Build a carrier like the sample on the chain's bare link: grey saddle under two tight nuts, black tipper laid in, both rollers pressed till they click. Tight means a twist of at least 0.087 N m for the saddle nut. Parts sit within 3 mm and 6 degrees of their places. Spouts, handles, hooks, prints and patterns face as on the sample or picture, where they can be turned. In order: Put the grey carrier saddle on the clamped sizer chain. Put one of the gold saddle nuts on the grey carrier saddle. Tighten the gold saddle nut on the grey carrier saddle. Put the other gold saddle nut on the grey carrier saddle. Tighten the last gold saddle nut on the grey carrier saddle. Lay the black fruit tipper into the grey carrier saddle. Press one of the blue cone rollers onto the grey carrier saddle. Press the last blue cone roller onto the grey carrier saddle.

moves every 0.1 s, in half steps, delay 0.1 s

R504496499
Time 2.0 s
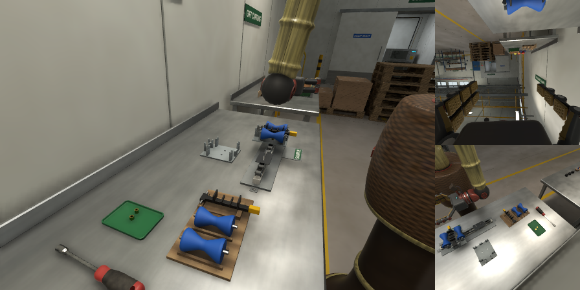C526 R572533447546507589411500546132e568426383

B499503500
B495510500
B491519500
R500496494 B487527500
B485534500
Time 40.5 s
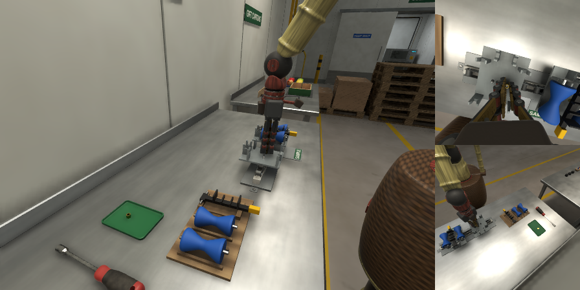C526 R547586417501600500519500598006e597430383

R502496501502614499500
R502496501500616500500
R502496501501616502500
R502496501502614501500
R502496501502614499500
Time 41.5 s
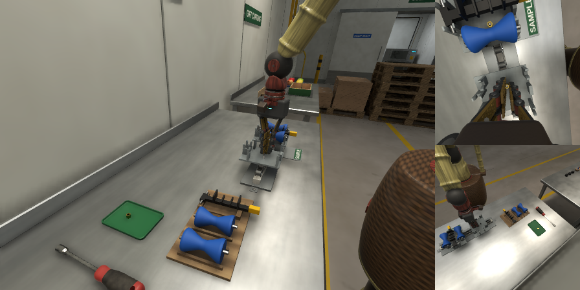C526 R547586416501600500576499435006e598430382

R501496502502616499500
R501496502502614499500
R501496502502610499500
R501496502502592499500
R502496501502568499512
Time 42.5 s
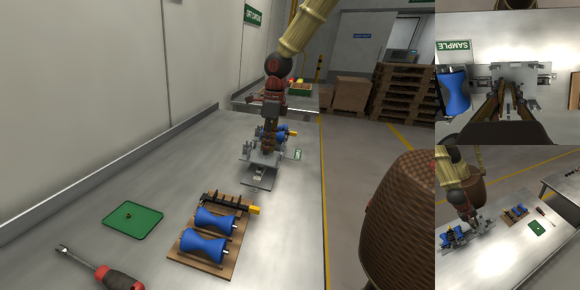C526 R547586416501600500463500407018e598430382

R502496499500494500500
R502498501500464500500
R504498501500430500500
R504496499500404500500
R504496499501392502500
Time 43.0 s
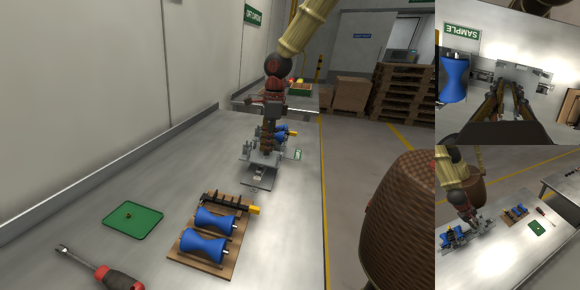C526 R547586416501600500496500400018e598430382

R504496501498386501500
R506498500498386501500
R504498501500386500500
R504498501500386500500
R502496501500386500500
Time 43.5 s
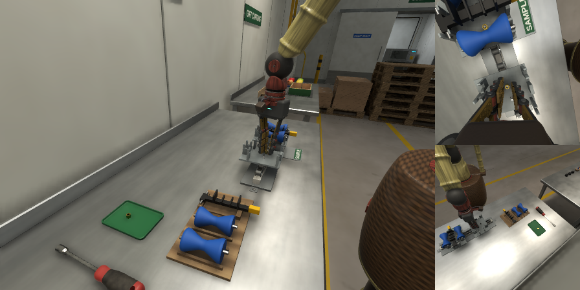C526 R547586417500600501584500445018e598430382

R502496501500386500500
R502496501500386500500
R502496501498386501500
R502498501498386501500
R502498501500386500500
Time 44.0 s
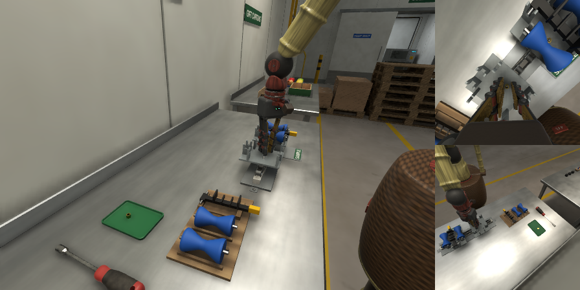C526 R547586417500600500589500545018e598430382

R502498499500386500500
R502496499500386500500
R502496499500384500500
R500496500500384500500
R500498500500386500500
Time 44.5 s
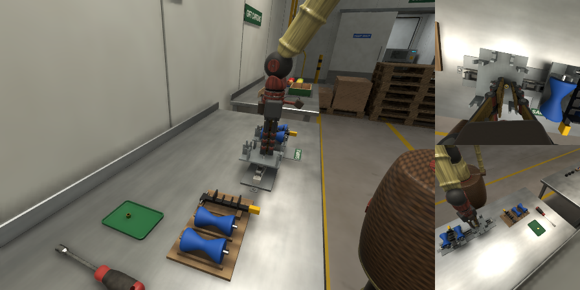C526 R547586417501600500506500600018e598431382

R502498499500386500500
R502496499500386500500
R502496499500386500500
R502496499500386500500
R501496498498388501500
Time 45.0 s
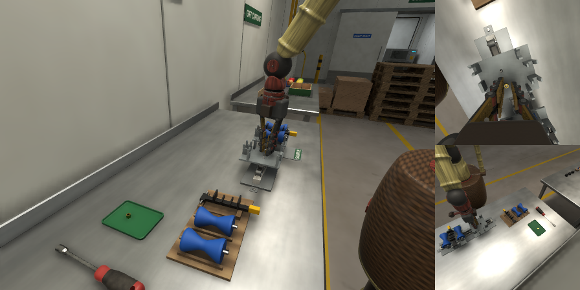C526 R547586417501600500417501556018e598431382

R501496498498396501500
R504498499500412500500
R504498499501446502500
R504496499
R504496501500496500500
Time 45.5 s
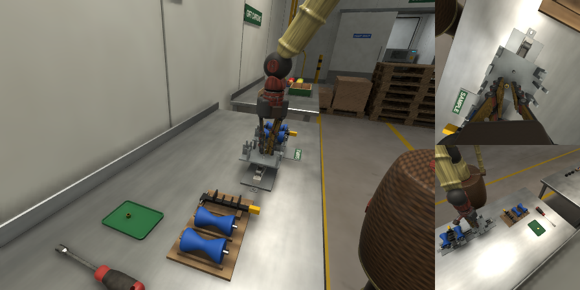C526 R547586417500600500401500486018e598431381

R502496501500500500482
R502498499
hold
hold
hold
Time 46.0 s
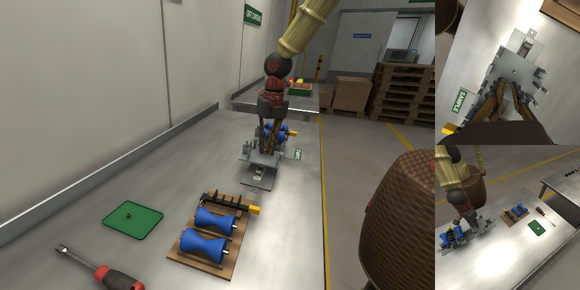C526 R547586417500600500401500486017e598431381

hold
hold
hold
hold
hold
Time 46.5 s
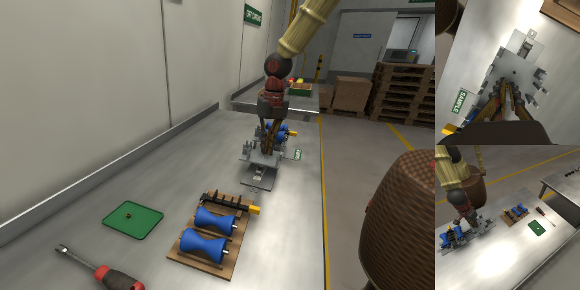C526 R547586416501600500401501486007e598431381

hold
hold
R503494503500536500500
R503494503500574500500
R503494503502598499500
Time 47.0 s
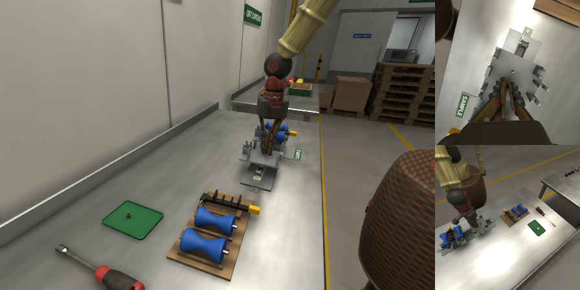C526 R547586416500600500400500503006e598431382

R503494503502610499500
R503494503502614499500
R503494503500616500500
R503494503500616500500
R503494503502616499500
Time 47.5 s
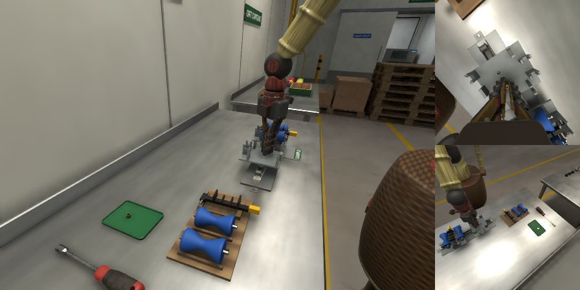C526 R547586417500600500448500585006e598431382

R503494503502616499500
R505494503502616499500
R504494501500616500500
R502494501500614500500
R502494501502616499500
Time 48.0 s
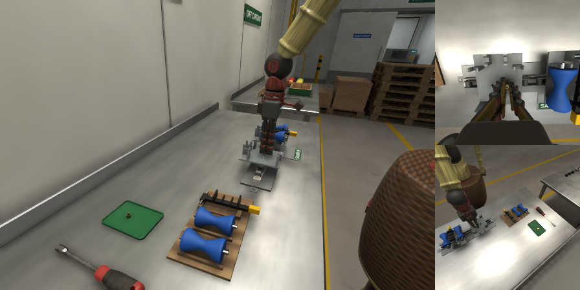C526 R547586417500600500548500588006e599431382

R502494501502616499500
R502494501500616500500
R502494501501616502500
R502494501502616501500
R502494501502614499500
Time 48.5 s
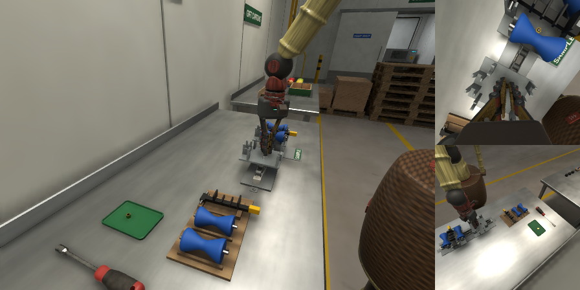C526 R547586416500600500600500503006e599431381

R502494501502614499500
R502494501502616499500
R502494501502616499500
R501494502502616499500
R501494502502616499500
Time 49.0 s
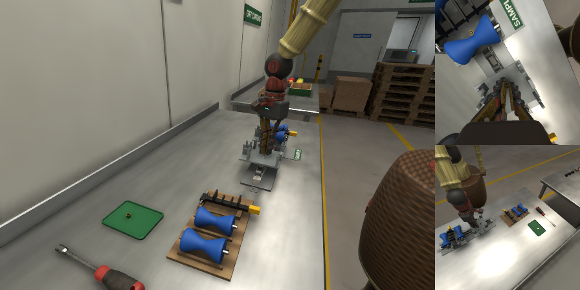C526 R547586416501600500554499416006e599432381

R501494502502614499500
R501494502502606499500
R501494502502590499512
R502494501502556499500
hold
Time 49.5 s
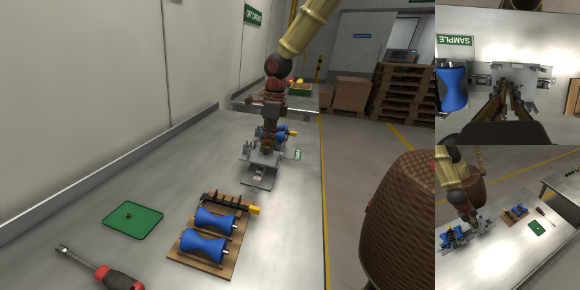C526 R547586416501600500466500406006e599432381

hold
R502496501500500500500
R502498499
R504498499500494500500
R504498499500464500500
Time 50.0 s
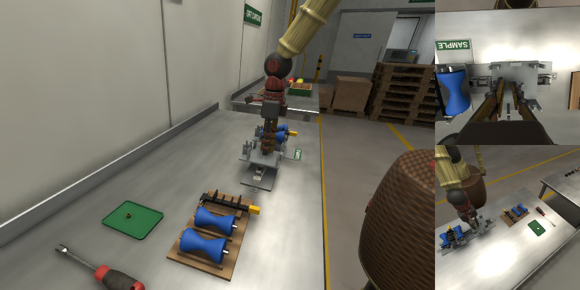C526 R547586417501600500463500407018e599432381

R504496499500430500500
R504496499500404500500
R504496501500392500500
R504498501498388501500
R504496501498386501500
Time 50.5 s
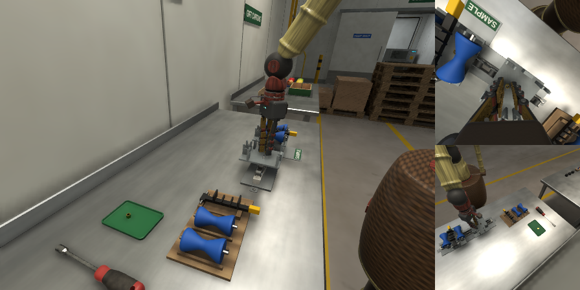C526 R547586416501600501536500407018e599432381

R504496501500386500500
R502496501500386500500
R502496501500386500500
R502496501498386501500
R502496501498386501500
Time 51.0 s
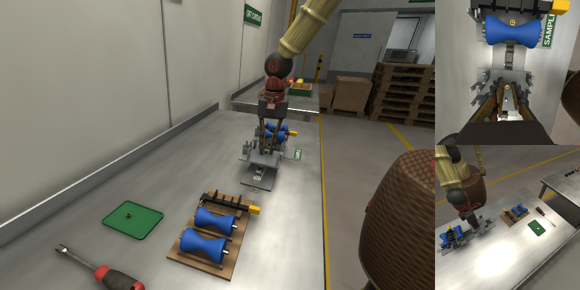C526 R547586417501600500599499483018e599432381

R502498501500384500500
R502498501500384500500
R502496499500386500500
R502496499500386500500
R502496501500386500500
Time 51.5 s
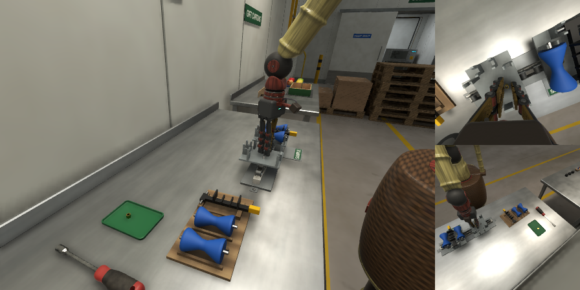C526 R547586417501600500564499577018e599432381

R502496501498386501500
R502496499498386501500
R502498499500386500500
R500498500500386500500
R499496498500386500500
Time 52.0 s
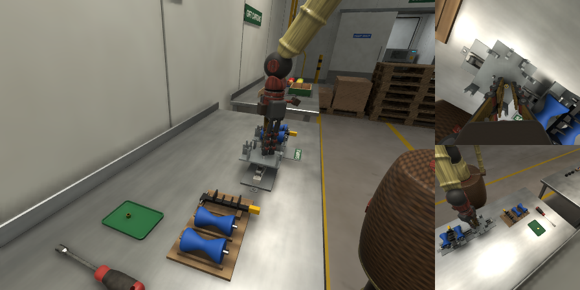C526 R547586417501600500466500594018e599432381

R501496498500386500500
R504496499500386500500
R504496499498388501500
R502496499498396501500
R502496499500410500500
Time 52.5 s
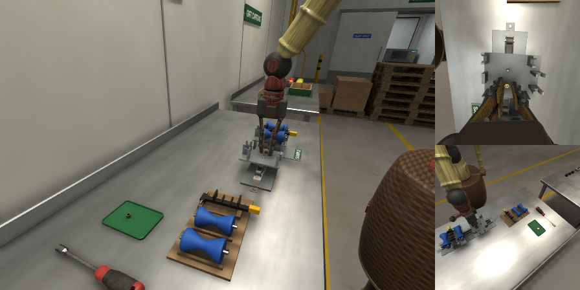C526 R547586417501600500402501519018e599432381

R502498499501446502500
R504496499501480502500
R504496499
R502496499500500500482
hold
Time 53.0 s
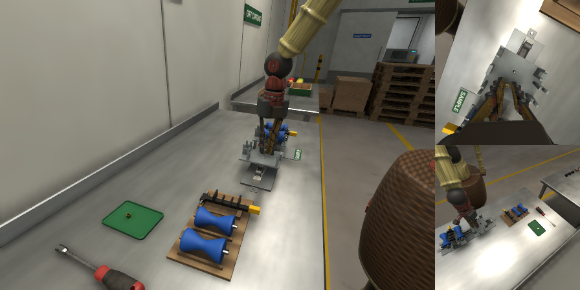C526 R547586417500600500401500486018e600432380

hold
hold
hold
hold
hold
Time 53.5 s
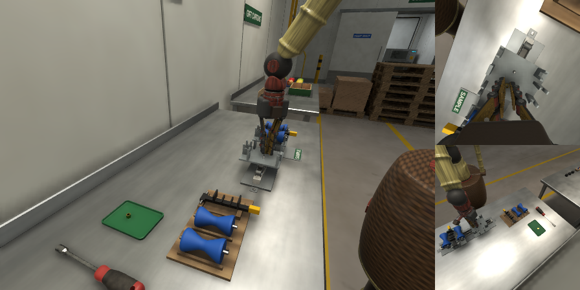C526 R547586417501600500401501486009e599432381

hold
hold
hold
hold
hold
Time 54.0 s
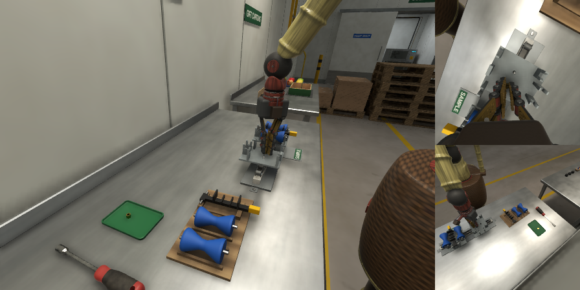C526 R547586416501600500401501486006e599432381

R503496503500536500500
R503496503500574500500
R503496503502598499500
R503496503502610499500
R503496503502614499500
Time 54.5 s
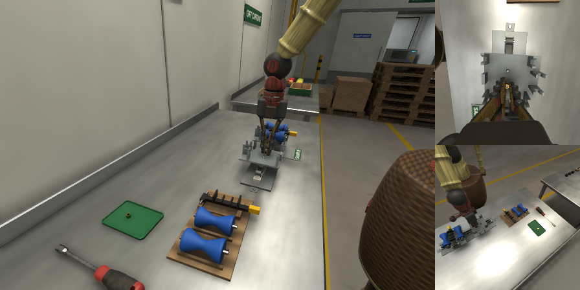C526 R547586417501600500408501538006e599432381

R503496503500616500500
R503496503502616499500
R503496503502616499500
R503496503502616501500
R505496503502616501500
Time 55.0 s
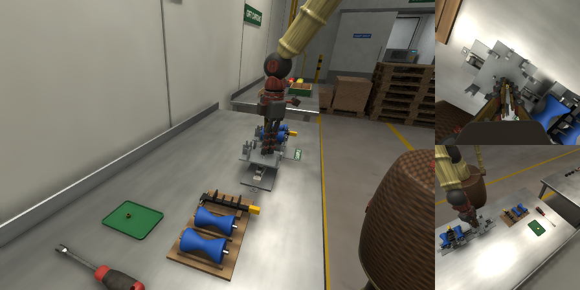C526 R547586417501600500487500599006e600433381

R504496501500616500500
R502496501500616500500
R502496501502616499500
R502496501502614499500
R502496501502614499500
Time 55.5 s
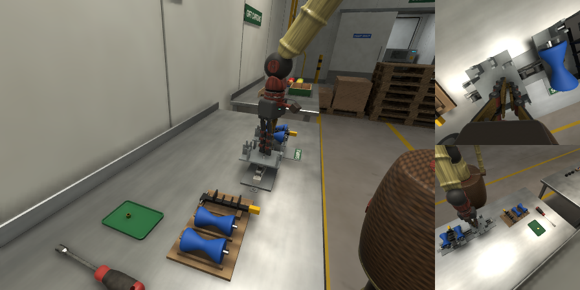C526 R547586417501600500579499561006e600433381

R502496501502616501500
R502496501502616501500
R502496501502616501500
R502496501502616499500
R502496501502616499500
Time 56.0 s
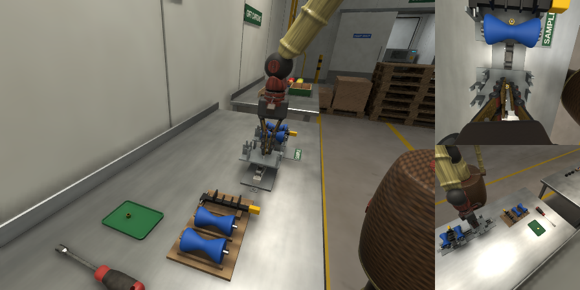C526 R547586416501600500593499463006e600433380

R502496501502616499500
R501496502502616501500
R501496502502616501500
R501496502502614499500
R501496502502604499500
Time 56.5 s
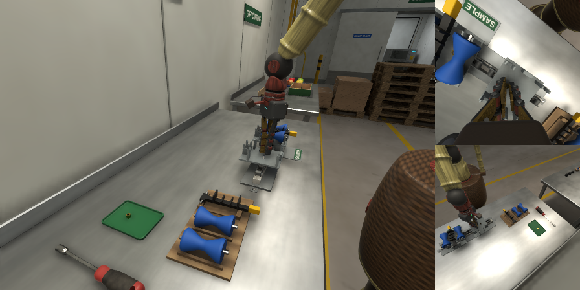C526 R547586416500600500514500401006e600433380

R501496502502590499512
R502496501502556499500
hold
hold
R502496501
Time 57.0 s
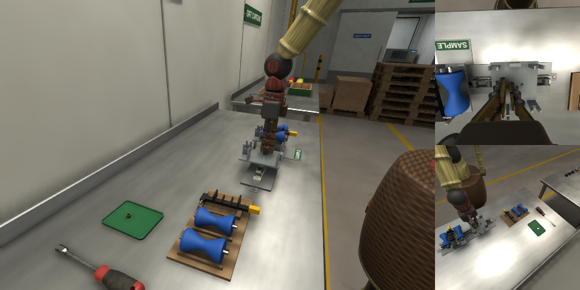C526 R547586416501600500463500407009e600433380

hold
R502496499500494500500
R504496499500464500500
R504496499500430500500
R506498498500406500500
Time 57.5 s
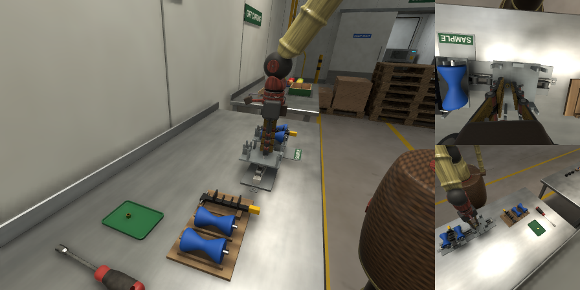C526 R547586416501600500480501402018e600433380

R504496501498392501500
R504496501498386501500
R502496501500386500500
R504498501500386500500
R504496501500386500500
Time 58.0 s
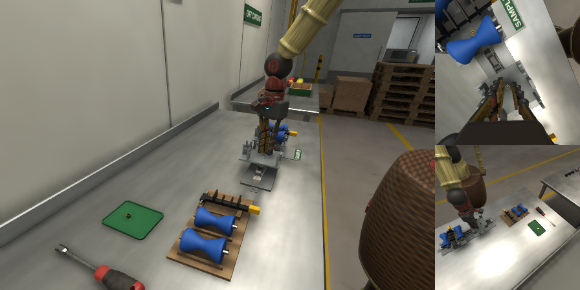C526 R547586416501600501571500429018e600433380

R504496501498386501500
R502496501498386501500
R502498501500386500500
R502498501500386500500
R502496499500386500500
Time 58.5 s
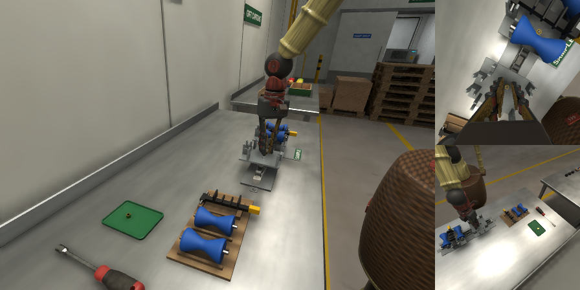C526 R547586417501600500597499525018e600433380

R502496501500386500500
R502496501500384500500
R502496501498384501500
R500496500498386501500
R500496500500386500500
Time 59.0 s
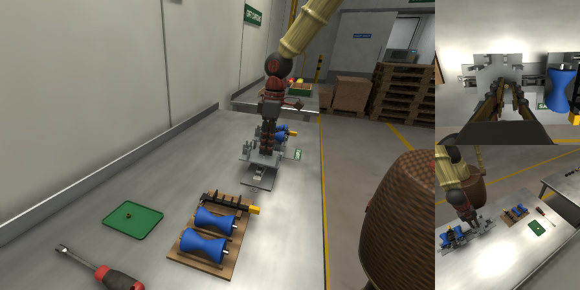C526 R547586417501600500527500596018e601433380

R500496500500386500500
R502496499500386500500
R502496499500386500500
R501496498500386500500
R501496498500386500500
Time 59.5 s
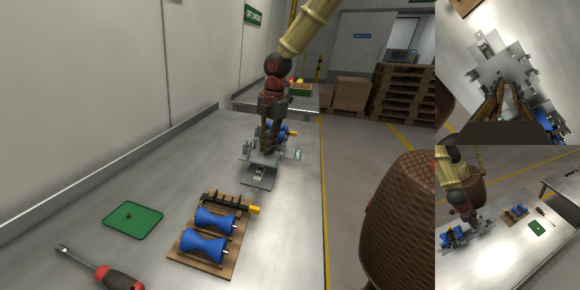C526 R547586417501600500430500572018e600433380

R502498499498388501500
R504498499498396501500
R504498499500412500500
R504496499501446502500
hold
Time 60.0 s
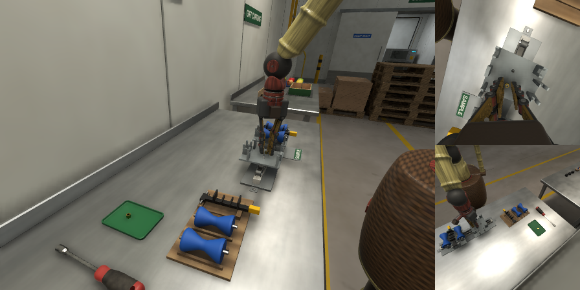C526 R547586417501600500400501495018e600433380

hold
R502498499500500500482
hold
hold
hold
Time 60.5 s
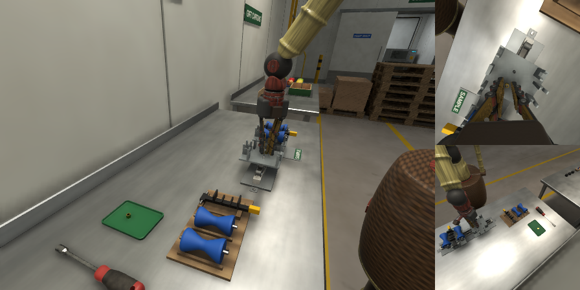C526 R547586417500600500401501486018e600433380

hold
hold
hold
hold
hold
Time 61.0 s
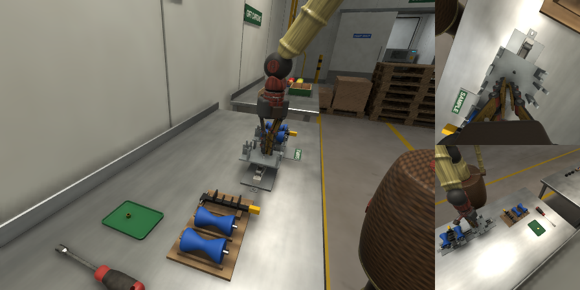C526 R547586416501600500401501486007e600433380

hold
hold
hold
R503494503500536500500
R503494503500574500500
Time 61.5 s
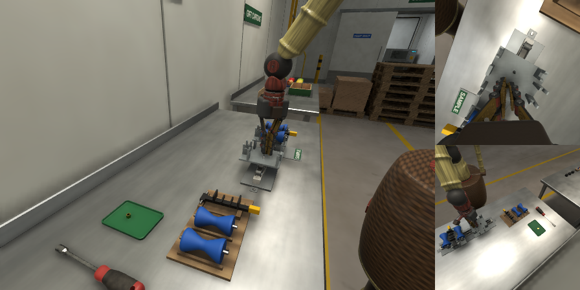C526 R547586416501600500401501488006e600433380

R503494503502598499500
R503494503502610499500
R503494503502614499500
R503494503502616499500
R503494503502616499500
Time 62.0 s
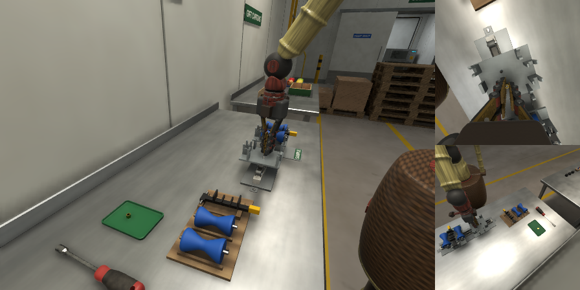C526 R547586417501600500431500573006e600433380

R503494503500616500500
R503494503500616500500
R505494503502616499500
R504494501502616499500
R504494501502616499500
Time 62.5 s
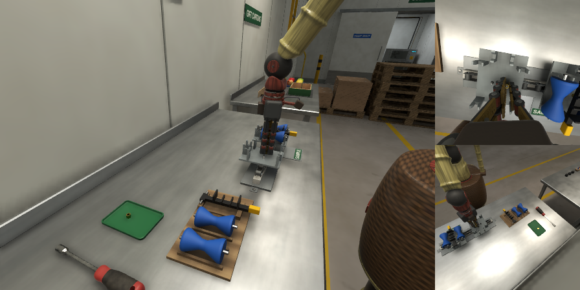C526 R547586417501600500528500596006e601433380

R502494501502616499500
R502494501502614499500
R502494501502614499500
R502494501502616501500
R502494501502616501500
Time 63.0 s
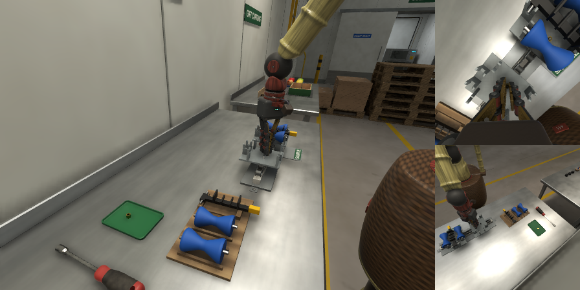C526 R547586417501600500597499524006e601433380

R502494501502616499500
R502494501502616499500
R502494501502616499500
R502494501502616501500
R501494502502616501500
